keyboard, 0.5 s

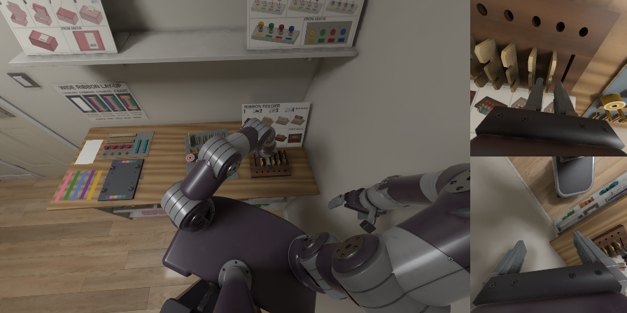R 417 612 129, 0 100 0, -93 0 36, 94. L 165 847 508, -2 94 34, -100 0 -6, 24. Base. Head 21 59. Camera 919, 0 86 51, 100 0 0

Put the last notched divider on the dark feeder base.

L> a65 r43 w21 k5 q2
